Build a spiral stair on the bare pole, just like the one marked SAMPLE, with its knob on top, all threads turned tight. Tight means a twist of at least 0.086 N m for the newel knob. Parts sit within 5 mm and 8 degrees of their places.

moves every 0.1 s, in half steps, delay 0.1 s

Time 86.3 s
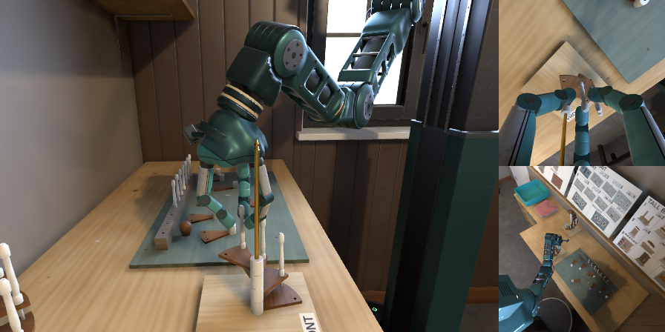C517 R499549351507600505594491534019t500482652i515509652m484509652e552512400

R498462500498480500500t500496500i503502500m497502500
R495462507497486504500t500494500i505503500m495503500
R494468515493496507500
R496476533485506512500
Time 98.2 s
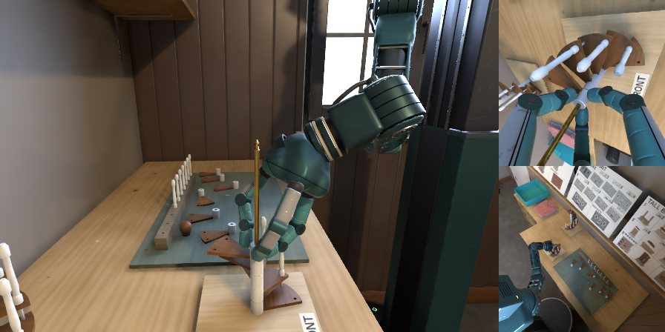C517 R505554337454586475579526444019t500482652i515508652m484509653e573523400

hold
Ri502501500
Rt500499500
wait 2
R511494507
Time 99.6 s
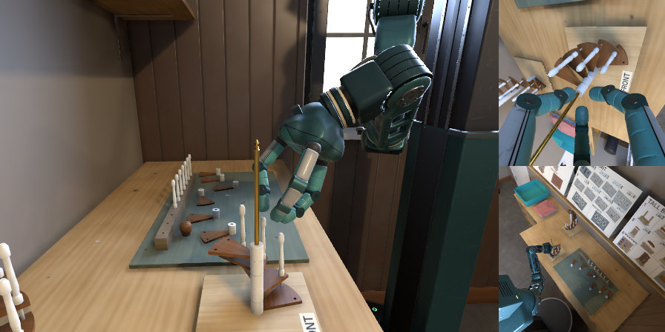C517 R511542347455584470580523445021t500481652i517510652m484509653e576529407

R468466593500488500500m498501501
R461482592508488499500t500498501
R455496590514488498500
R449510587519486493500
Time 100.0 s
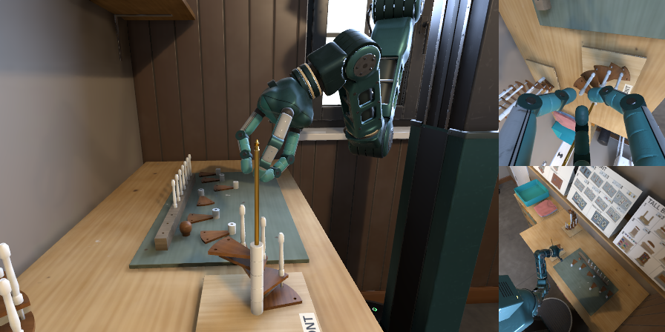C517 R505535366458584465585523453019t500482652i516509652m485509652e573533418

R440518584523488491500
R428526584527488488500
R418534581528488484500
R406538581528488480500
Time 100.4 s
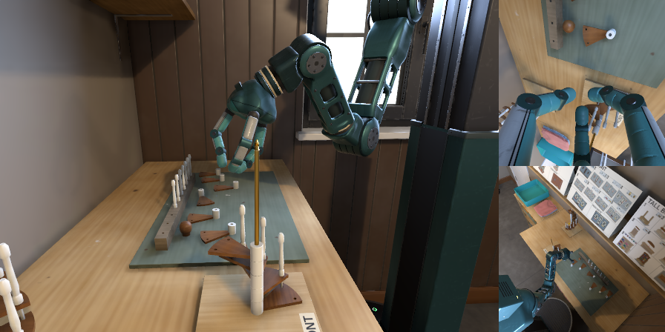C517 R492539384467591476591524465019t500482652i516509652m484509652e566533424

R397536580525490477500
R397530580523492475500
R403522575519492475500
R418516565514494480500
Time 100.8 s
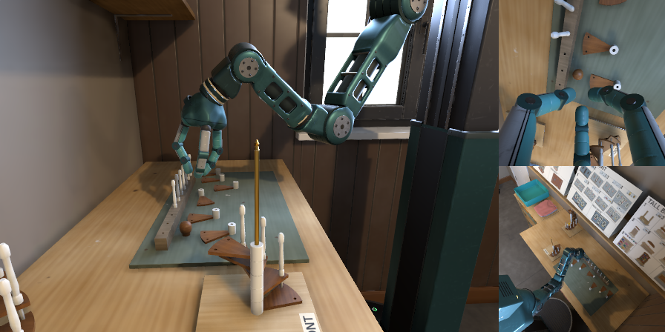C517 R472547402486599492596512477019t500482652i516509652m484509652e549525427

R434512553510496485500
R456512534507498489500
R476512517
R491510505
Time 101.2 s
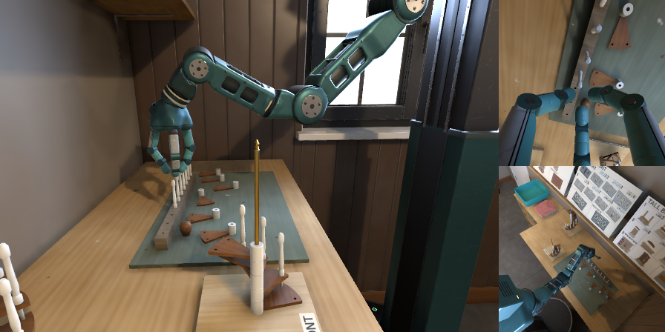C517 R458550415499600500598500481019t500482652i516509652m484509652e535514429

R498504502500500500500
hold
hold
R500508498
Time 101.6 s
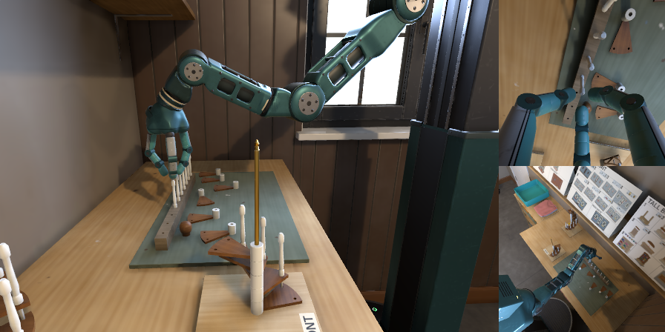C517 R457551415500600500598500481019t500482652i516509652m484509652e534513430

R500518498
R502530498
R500536500
R500534500
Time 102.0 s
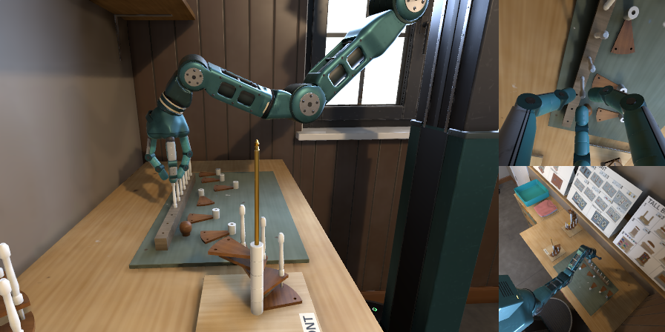C517 R456555415500600500598500481019t500482652i516509652m484509652e535514430

R500524500
R500512500
hold
hold
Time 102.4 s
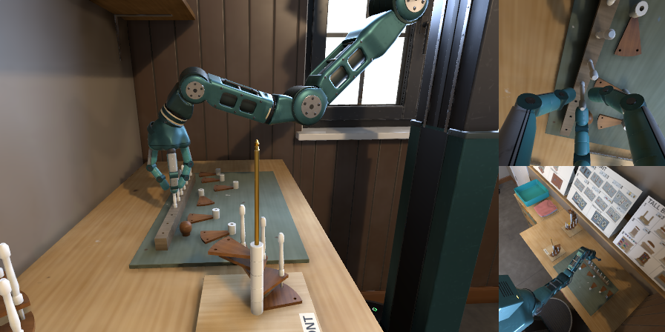C517 R457560415500600500598500481019t500482652i516509652m484509652e536515430

Rt500502500i498499500m502499500
Rt500505500i496498500m504498500
hold
Rt500505500i496498500m504498500
Rt500505500i496498500m504498500
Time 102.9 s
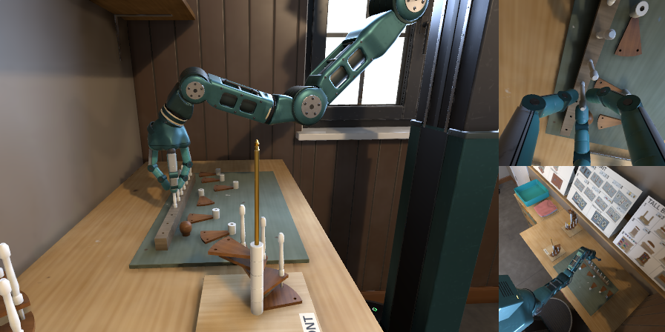C517 R457560415500600500598500481011t500486652i513507652m488507652e536515430

Rt500505500i496498500m504498500
Rt500505500i496498500m504497500
Rt500503500i496497500m505497500
Rt500502498i496498497m504498497
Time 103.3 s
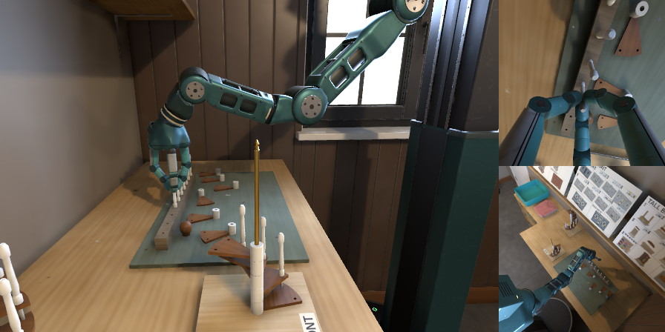C517 R457560415500600500598500481003t500491653i510505653m491505653e536515430

Rt500505496i492495494m508495494
Rt500508495i489494492m511494492
Ri490494494
hold
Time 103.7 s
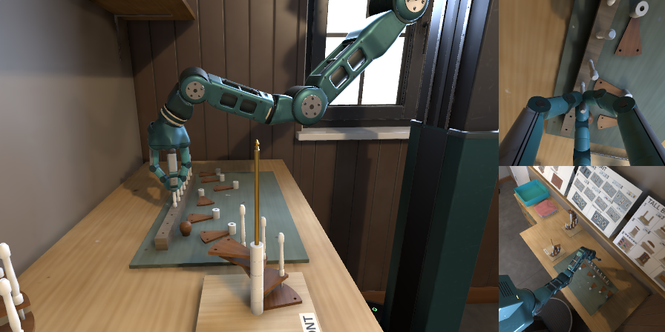C517 R457560415500600500598500481001t500492652i508505652m492505652e536515430

hold
R500488500
R500476500
R500462500
R502458498
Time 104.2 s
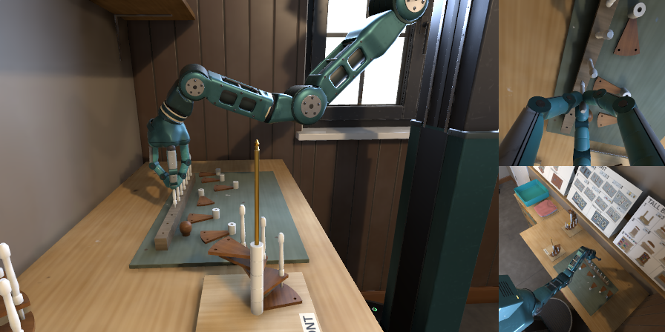C517 R457558415500600500598500481001t500492651i508505652m492505652e536515430

R503466490
R507478477500498500500
R516484456500496498500
R526484434500494498500
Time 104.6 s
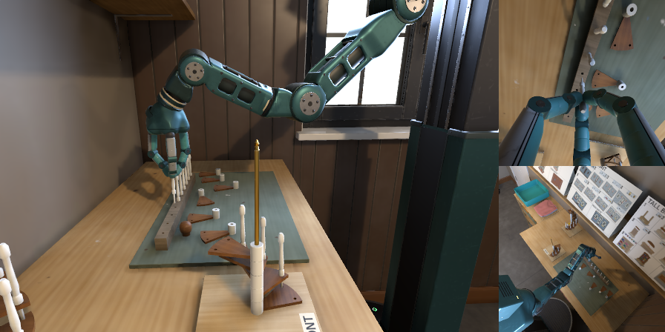C517 R457551413500600500598500481001t500492651i508505652m492505652e535513429

R537484413499494496500
R549482395499494496500
R560478383501496494500
R567474382503498496500
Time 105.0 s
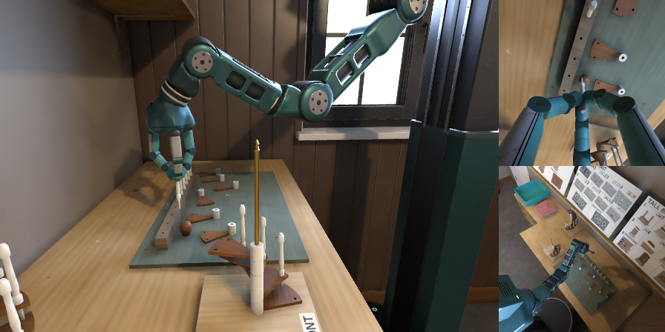C517 R463548398502600500599498485001t500492651i508505652m492505652e537512420

R571466382504498498500
R571462382
R567462391500496500500
R562466399498492500500
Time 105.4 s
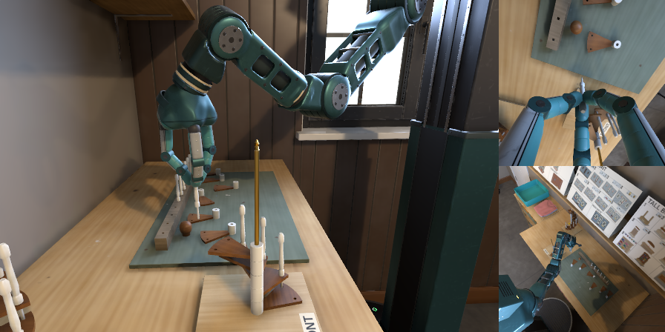C517 R480540370504600502599496487001t500492651i508505652m492505652e542507405

R554474418498492500500
R544484436498494500500
R531494458498494500500
R519502475
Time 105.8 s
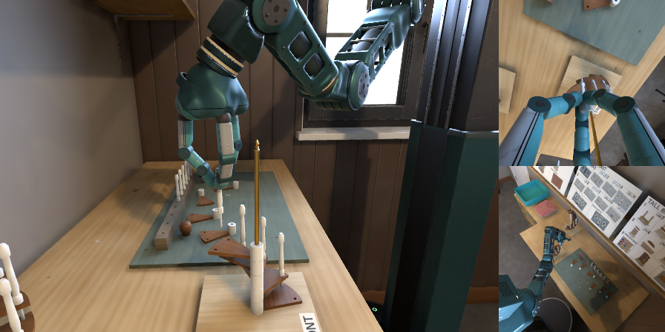C517 R490535352503600501600497492001t500492651i508505652m492505652e547503394

R507504489498498500500
hold
hold
R500500502
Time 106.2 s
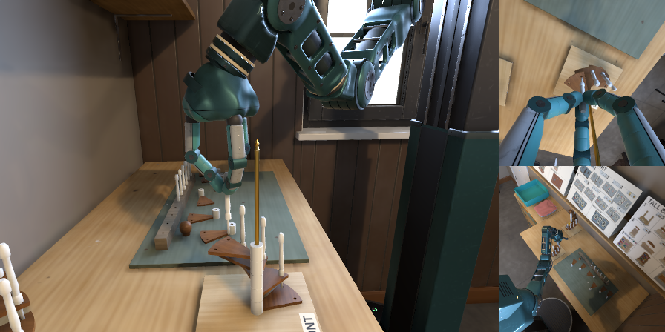C517 R494535347503600500600497494001t500492651i508505652m492505652e549503393

hold
R500508502498500500500
R500514502
R500516502
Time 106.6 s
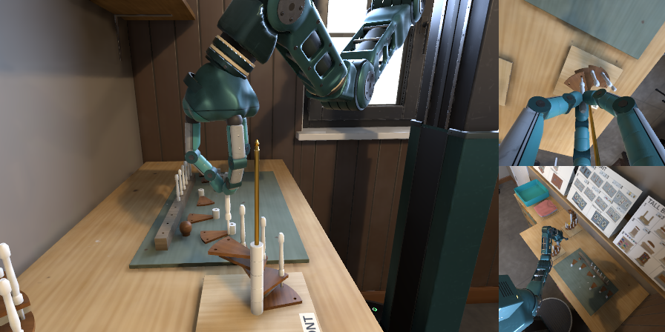C517 R494535348503600500600497494001t500492651i508505652m492505652e549503393

R500512500
R500508498
hold
R500500500
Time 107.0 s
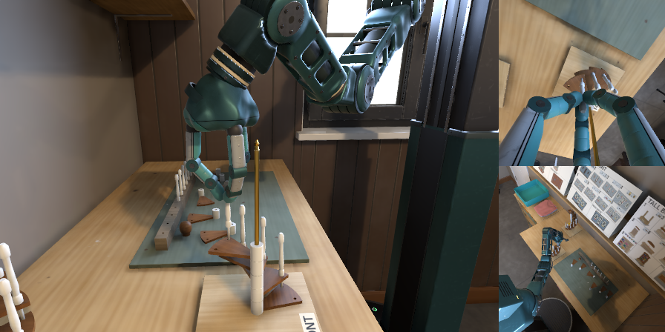C517 R494538348503600499600497494001t500492651i508505652m492505652e550504394

hold
hold
R496508499
R493516495
R495518495
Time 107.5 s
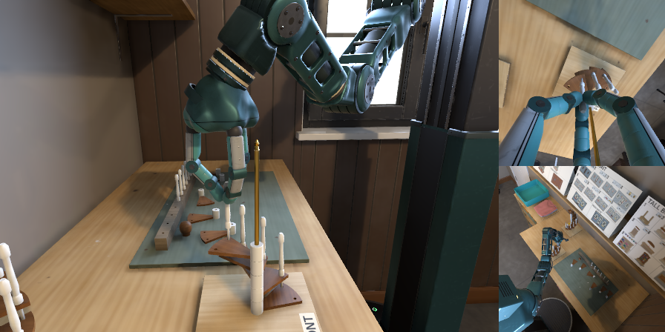C517 R493539348503600499600497494001t500492651i508505652m492505652e550504394

R498514496
R498508498
hold
R500500500
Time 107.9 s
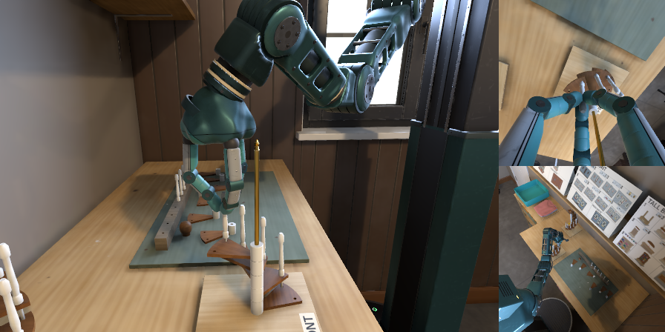C517 R493542347503600499600497494001t500492651i508505652m492505652e549504394

hold
hold
R500502500
R500506500
R500508500
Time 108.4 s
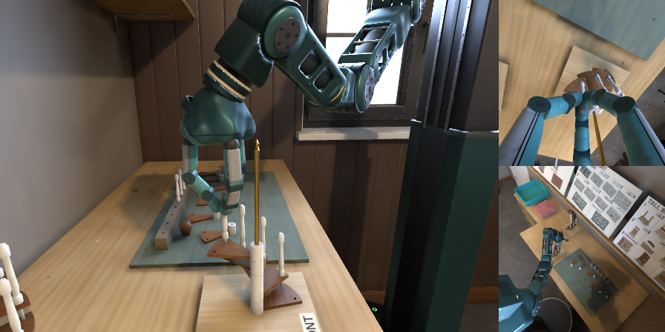C517 R493542347502600499600497494001t500492651i508505652m492505652e549504394

R500508500
hold
R500502502
hold
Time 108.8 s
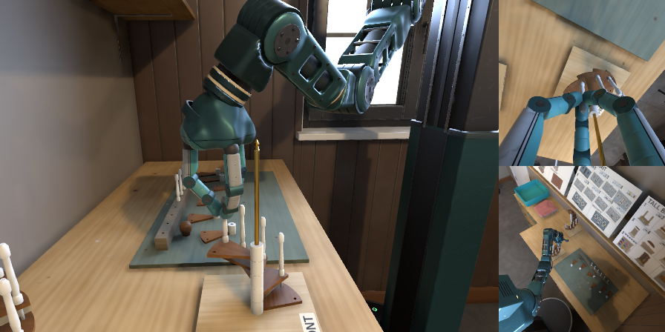C517 R493544347503600499600497494001t500492651i508505652m492505652e550505394

hold
R500500498502500498500
R498500496504500498500
R498500496506500497500
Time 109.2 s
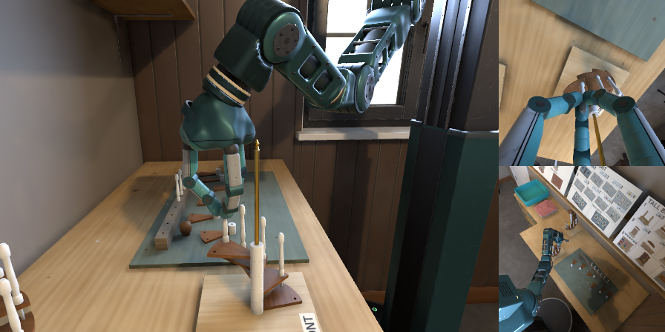C517 R493544347503600500600497494001t500492651i508505652m492505652e549504394

R498500496506500497500t500505498i493495496m508496496
R498500498504500498500t500502500i497498499m503499499
Rt500499500i501500500m499500500
Rm499501500
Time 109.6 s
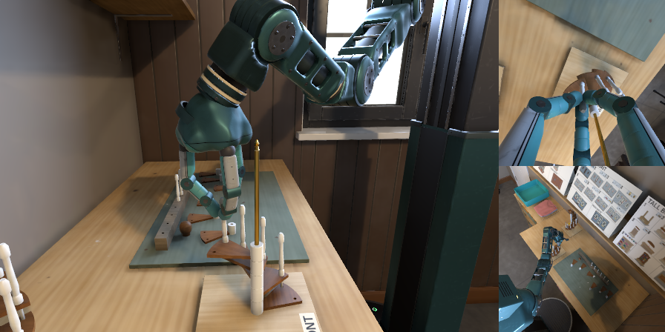C517 R492544346505600503600495494002t500492652i509505652m491505652e548501392

Rt500498499i501501499m499501499
Rt500497500i502501500m498501500
Rt500494500i505503500m495503500
Rt500493500i505503500m495503500
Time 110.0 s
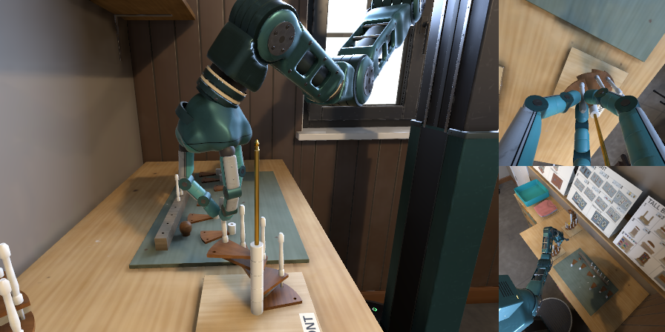C517 R492544346505600503600495494007t500489652i511506652m489506652e548501392

Rt500495500i504502500
Rt500497501
hold
hold
R500488498
